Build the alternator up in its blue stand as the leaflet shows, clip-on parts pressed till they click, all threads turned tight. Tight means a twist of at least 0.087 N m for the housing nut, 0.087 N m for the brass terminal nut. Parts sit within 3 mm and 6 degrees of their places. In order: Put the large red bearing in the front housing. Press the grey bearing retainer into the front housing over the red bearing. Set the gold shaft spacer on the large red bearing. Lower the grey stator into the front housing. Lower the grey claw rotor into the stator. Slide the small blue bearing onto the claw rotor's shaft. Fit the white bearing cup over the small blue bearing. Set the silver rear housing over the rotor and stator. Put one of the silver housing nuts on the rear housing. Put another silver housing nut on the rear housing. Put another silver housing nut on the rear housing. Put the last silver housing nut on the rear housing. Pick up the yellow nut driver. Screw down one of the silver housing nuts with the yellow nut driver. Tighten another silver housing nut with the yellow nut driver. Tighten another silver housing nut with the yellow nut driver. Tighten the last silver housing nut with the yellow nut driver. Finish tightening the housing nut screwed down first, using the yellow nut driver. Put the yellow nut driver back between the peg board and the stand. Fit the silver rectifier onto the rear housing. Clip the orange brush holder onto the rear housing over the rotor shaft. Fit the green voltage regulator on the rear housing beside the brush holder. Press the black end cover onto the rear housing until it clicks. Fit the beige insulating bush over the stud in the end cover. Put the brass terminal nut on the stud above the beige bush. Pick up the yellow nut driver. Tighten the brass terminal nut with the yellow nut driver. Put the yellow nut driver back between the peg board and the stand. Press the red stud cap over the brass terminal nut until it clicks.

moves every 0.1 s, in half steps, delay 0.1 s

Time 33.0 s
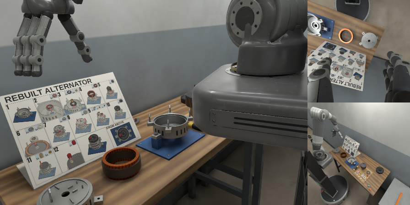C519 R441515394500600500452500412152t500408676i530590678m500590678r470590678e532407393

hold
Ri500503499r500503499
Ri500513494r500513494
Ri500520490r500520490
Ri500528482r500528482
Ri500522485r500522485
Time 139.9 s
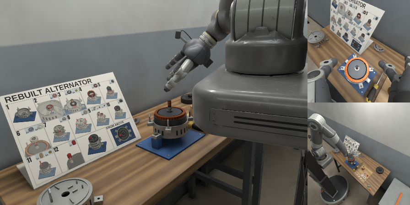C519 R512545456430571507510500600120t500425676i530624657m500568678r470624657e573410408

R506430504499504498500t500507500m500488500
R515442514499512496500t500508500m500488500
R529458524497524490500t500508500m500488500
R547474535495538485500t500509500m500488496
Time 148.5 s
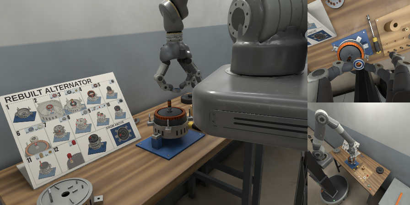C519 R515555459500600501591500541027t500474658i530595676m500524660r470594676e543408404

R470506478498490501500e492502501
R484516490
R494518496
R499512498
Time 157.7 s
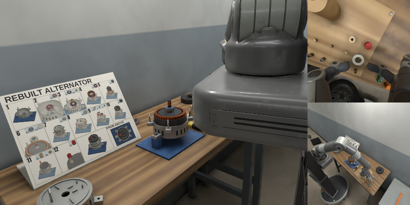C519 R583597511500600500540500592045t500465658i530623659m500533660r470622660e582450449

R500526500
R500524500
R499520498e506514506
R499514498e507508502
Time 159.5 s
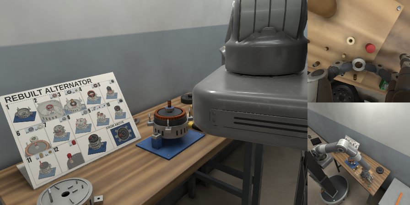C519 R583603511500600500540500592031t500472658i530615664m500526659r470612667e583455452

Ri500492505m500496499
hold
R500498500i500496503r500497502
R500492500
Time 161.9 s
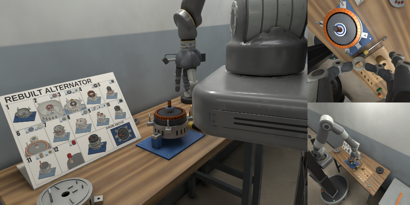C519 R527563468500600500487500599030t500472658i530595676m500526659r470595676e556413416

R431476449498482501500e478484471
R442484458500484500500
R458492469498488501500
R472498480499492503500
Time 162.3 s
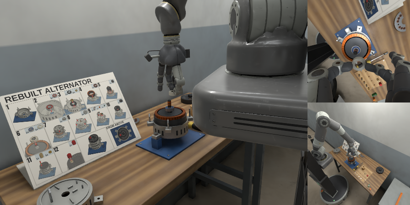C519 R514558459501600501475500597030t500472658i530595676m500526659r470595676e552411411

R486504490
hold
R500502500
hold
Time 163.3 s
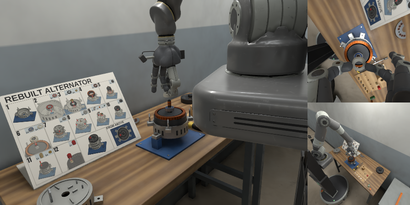C519 R510559456500600500471500596030t500472658i530595676m500526659r470595676e551411412

R499528498
R499534498
R500534500
R500530500
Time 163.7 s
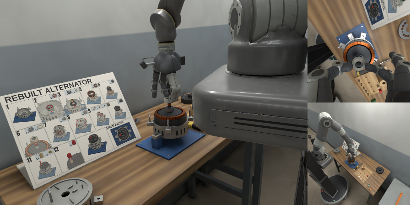C519 R510565455500600500471500596030t500472658i530595676m500526659r470595676e549414416

R502524499
R500516500
R500508500
hold
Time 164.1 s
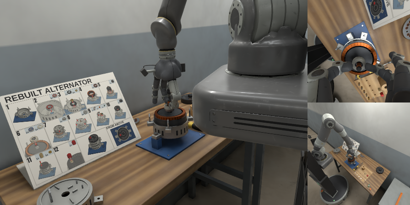C519 R510571455500600500471500596030t500472658i530595676m500526659r470595676e547416421

hold
Rt500504498m500495499
hold
hold
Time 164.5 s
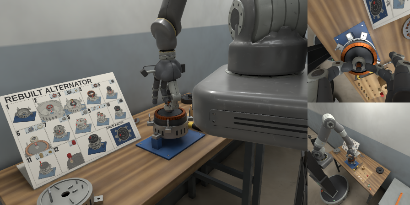C519 R510571455500600500471500596030t500473658i530595676m500526660r470595676e547416421

R500502500
R500504500
R500506500
R500506500
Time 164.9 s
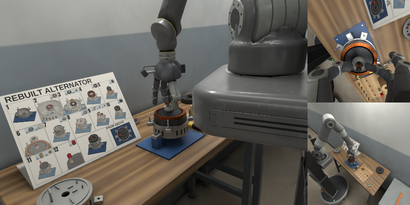C519 R510571455500600500471500596030t500473657i530595676m500526660r470595676e546417421

R500506500
R500504500
R500504500
hold
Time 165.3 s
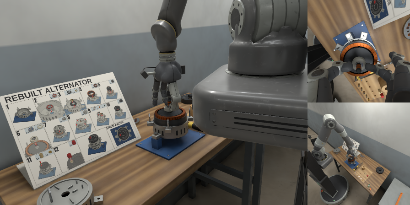C519 R510572455500600500471500596030t500473657i530595676m500526660r470595676e546417422

hold
R500502500t500502499m500497499
R499500498t500501500m500499500
Rt500498500m500502500
R500500500t500497500m500503500
Rt500495500m500505500
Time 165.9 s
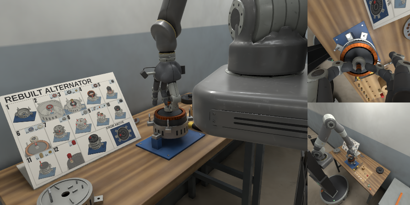C519 R510572455500600500471500596031t500472658i530595676m500527660r470595676e546417422

Ri500507497m500503500r500507497
R502496499t500497500i500517491m500502500r500517491
R500492500i500523486r500518489
R500482500i500519487r500515490
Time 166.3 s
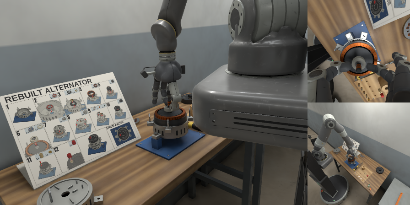C519 R510572455500600500471500596039t500468657i530605671m500531660r470606671e546417421

R500470500i500513490r500512491
R500458500i500508493r500511491
R501456497i500505496r500508493
R500464500i500503497e515486476
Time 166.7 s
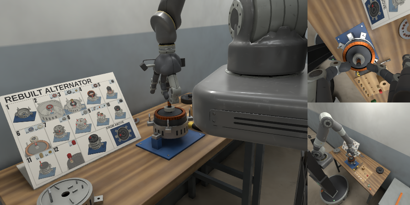C519 R510564455500600500471499596040t500467657i530622659m500531660r470621660e549414416

R498478501r500503498e513492487
R501490502
Ri500501499
hold
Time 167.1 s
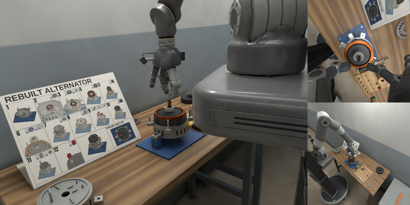C519 R510560455500600500471500596040t500467657i530624657m500531660r470625657e551411412

hold
R500500500
Rt500499501
Rt500493508i500495504m500507507r500495504
Rt500477517i500485512m500526517r500486511
Rt500457520i500474518m500546519r500475517
Rt500450511i500471517m500550510r500472516
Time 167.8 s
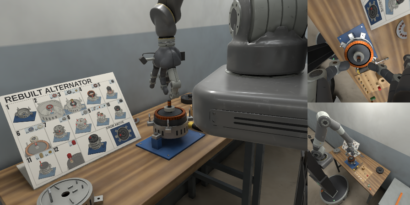C519 R510560455500600500471500596056t500460665i530620660m500540668r470619661e551411412

Rt500465504r500478512
Rt500479497i500489505r500488505
Rt500490498i500496502m500505499
hold
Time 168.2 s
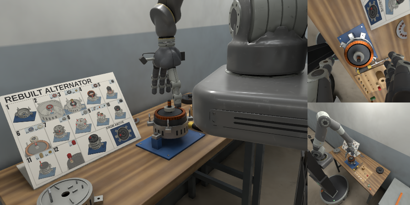C519 R510560455500600500471500596152t500413677i530592677m500588678r470592678e551411412

Rt500498499i500498501r500499500
R500496500
R499490498i500499500m500499500
R494486494500498500500
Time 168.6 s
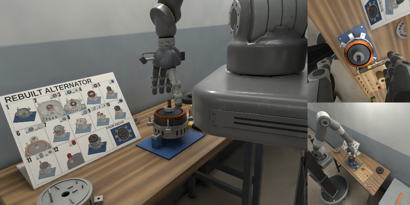C519 R510560455500600500471500596152t500409676i530590678m500590678r470590678e551411412

R487484485500496500500
R474486471500494500500
R463490457499492498500
R450500443499490498500
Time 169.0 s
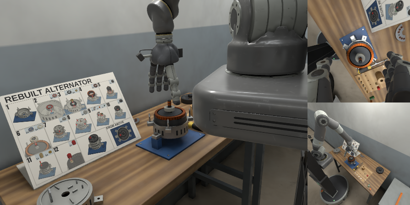C519 R507556452500600500469500595152t500409676i530589678m500589678r470589678e550409408

R440512433500488500500
R437516428500488500500
R434518427498486501500
R436518426498486501500
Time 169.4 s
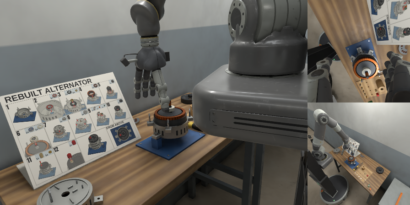C519 R495558437501600501461500592152t500409676i530590678m500589678r470589678e543409405

R436518426501486502500e461510504
R434518427501486502500
R433518425498486501500
R434518427498486501500
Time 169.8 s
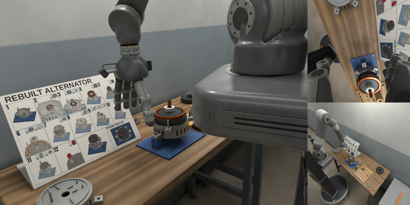C519 R480562421500600500451500587152t500409676i530590678m500589678r470589678e533411406

R436518426501486502500
R434518427501486502500
R435518424498488501500
R434518427498488501500e443526493
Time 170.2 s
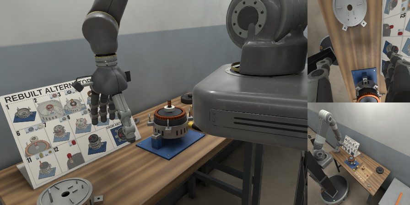C519 R466566404500600501442500581152t500409676i530590678m500589678r470589678e520415405

R434518427501486502500e443528491
R435518424501486502500e441528486
R436518426498486501500e439528480
R440522433498486501500e443532479
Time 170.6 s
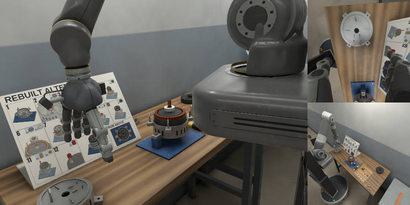C519 R451570387501600500434500575152t500409676i530590678m500589678r470589678e506421402

R447526441501488502500e445534480
R460532454501492502500
R471534468499494503500
R484532482
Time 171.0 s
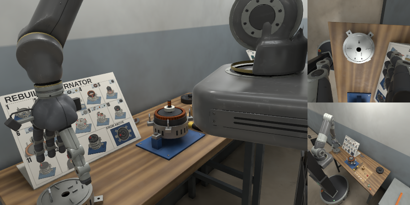C519 R439577374501600500427500569152t500409676i530590678m500589678r470589678e494429398

R496528493
R500518500
R500508500
R500502500
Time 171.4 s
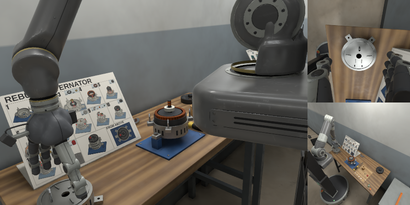C519 R437583371500600500427500568152t500409676i530590678m500589678r470589678e489433396

hold
R500500500
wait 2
R500506500
R500516500
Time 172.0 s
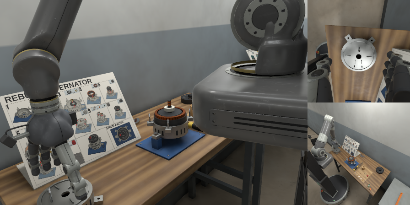C519 R437583371500600500426500568152t500409676i530590678m500589678r470589678e489433396

R500528500
R500538500
R500544500
R500546500
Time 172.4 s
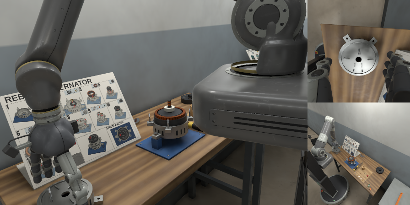C519 R437590371500600500427500568152t500409676i530590678m500589678r470589678e485437396

R500538500
R500528500
R502518499
R502510499
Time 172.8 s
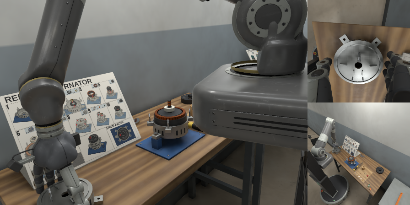C519 R437598371500600500426500568152t500409676i530590678m500589678r470589678e480443394

hold
hold
hold
Rt500509500i500492500m500491500r500492500
Rt500512500i500488500m500488500r500488500
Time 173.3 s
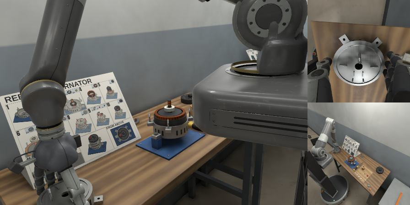C519 R437599371500600500427500568152t500409676i530589678m500589678r470589678e479443394

Rt500511500i500489500m500489500r500489500
Rt500509500i500489500m500489500r500489500
Rt500507500i500490500m500495500r500490500
Rt500500501i500500501m500498500r500500501
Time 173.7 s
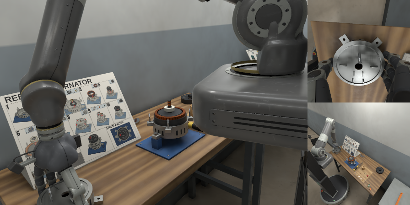C519 R437599371500600500426500568133t500421676i530574678m500577678r470574678e479443394

Rt500509503i500498501m500493502r500498501
Rt500520505i500494502m500487503r500493502
Rt500524504i500489502m500486503r500489502
Rt500525503i500488501m500481502r500488501
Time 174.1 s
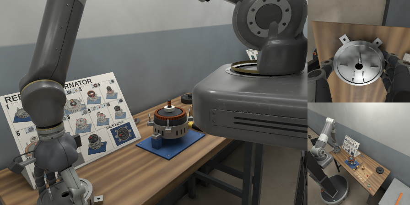C519 R437599371500600499426500568131t500423678i530571680m500577678r470571680e479443394

Rt500525502m500480502
Ri500489500r500488500
hold
R498498501t500525502
R498494501
R500484500
R502470499
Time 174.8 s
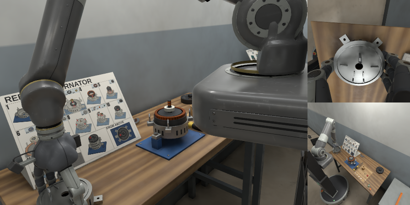C519 R437599371500600500427500568130t500424677i530570679m500577678r470570679e480443394

R503458503e525474511
R508448510e533468517
R520444523e542460520
R532444534e550458524
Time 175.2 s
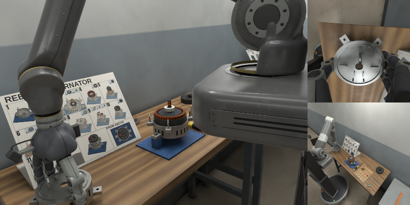C519 R438591372500600500426500568130t500424677i530570679m500577678r470570679e485438396

R546450550e557458528
R555458564e562460530
R561462571e567462533
R565462571e571464531
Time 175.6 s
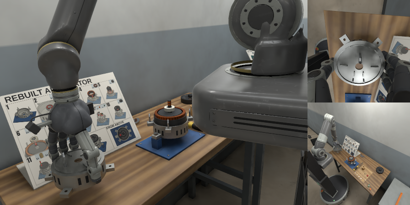C519 R447580383499600500426500568130t500424677i530570679m500577678r470570679e497427402

R565464571e572466527
R565464571e573470523
R564464574e575472518
R564464574e575474511
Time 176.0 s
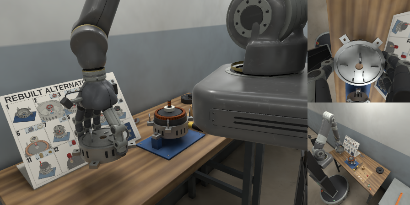C519 R461572399499600500426500568130t500424677i530570679m500577678r470570679e514419408

R565464571e573476506
R565464571e572476502
R564462574e570480494
R564462574e566482489
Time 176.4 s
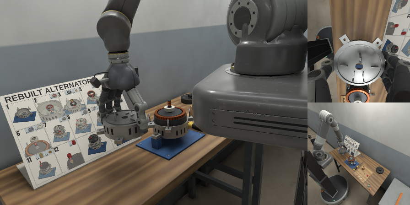C519 R478563418499600500426500568130t500424677i530570679m500577678r470570679e535412409

R563464572e559484487
R563464572e552486485
R564464574e547488483
R564464574501502497500e543490482
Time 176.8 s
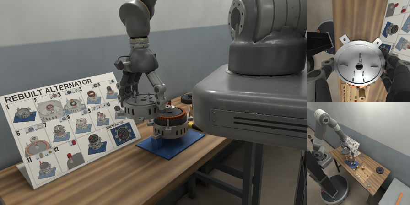C519 R492555434499600500426500568130t500424677i530570679m500577678r470570679e548408406

R563466570
R560470567
R550482557t500523502i500489501m500479502
R540498544500502500500
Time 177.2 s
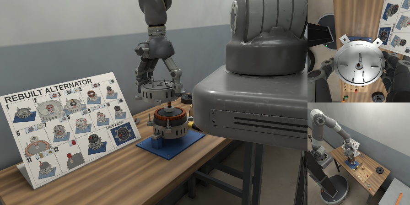C519 R506549450500600500427500568130t500424677i530570679m500577678r470570679e555407404

R526510529
R513516515
R504514505
R500510500
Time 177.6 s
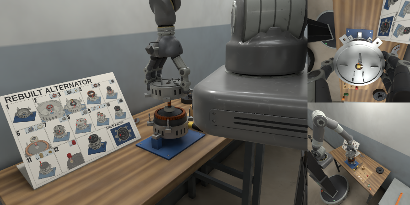C519 R511551455500600499427500569130t500423677i530570679m500576678r470570679e557409407

hold
R500498500
hold
hold
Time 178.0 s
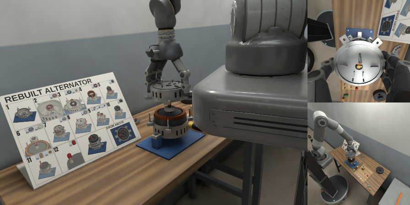C519 R510553455500600500427500569130t500423677i530570679m500576678r470570679e556410409

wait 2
R500502500
R500510500
R499524498
R499538498
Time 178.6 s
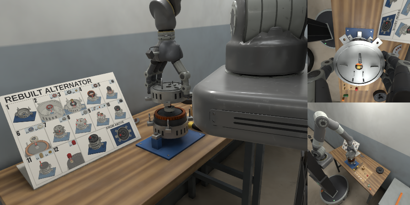C519 R511555455500600500427500569130t500423677i530570679m500576678r470570679e556410410

R499544498
R499544498
R500538500
R500526500
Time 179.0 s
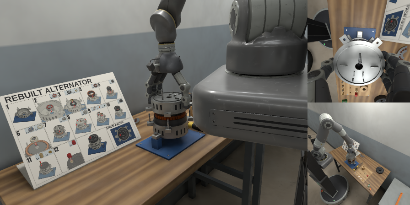C519 R510566455500600500427500569130t500423677i530570679m500576678r470570679e554414418

R500514500
R501506497
hold
hold
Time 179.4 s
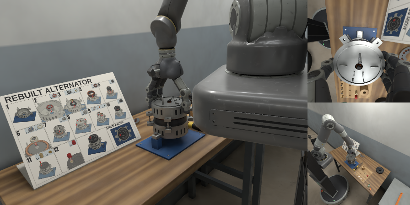C519 R510569455500600500427500569130t500423677i530570679m500576678r470570679e552417422

R500496500
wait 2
R500502500
R500506500
R500512500e501510515
R500514500
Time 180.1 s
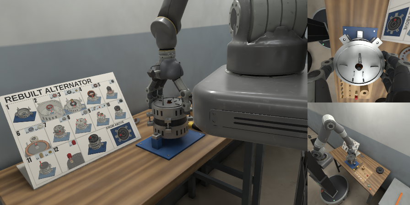C519 R510571455500600500427500569130t500423677i530570679m500576678r470570679e552418424

R500510500
R499504498
hold
hold
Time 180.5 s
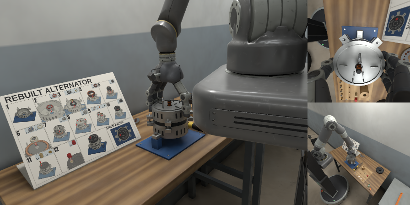C519 R510573455500600500427500569130t500423676i530569679m500576678r470570679e551419425

R500500500t500512502i500495501m500490502r500494501
Rt500499500i500499500m500499500r500500501
Rt500499500i500502500m500502500r500502500
Rt500498500i500503500m500503500r500503500
Rt500497500i500504500m500504500r500504500
Rt500493500i500510500m500507500r500510500
Rt500493500i500510500m500504501r500510500
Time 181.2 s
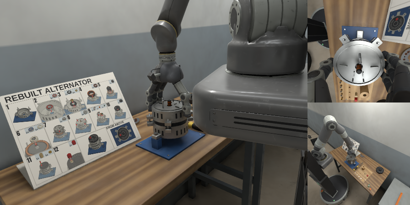C519 R510573455500600500427500569139t500419676i530573679m500581677r470574679e551419425

R500498500t500496500i500508499r500507499
hold
Rt500501500m500499500
R500498500
R500494500r500501500
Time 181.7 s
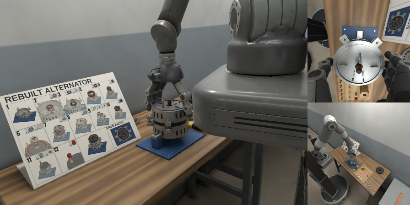C519 R510572455500600500427500569147t500414676i530583678m500584678r470583678e551419425

R500484500
R499472498
R499464498
R500460500
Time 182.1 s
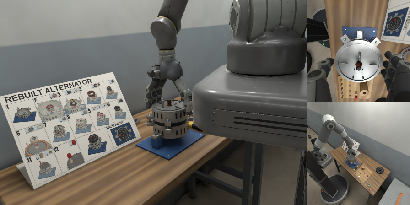C519 R510569455500600500427500569146t500414676i530583678m500583678r470584678e552417422

R501468502
R500478500
R500490500
hold
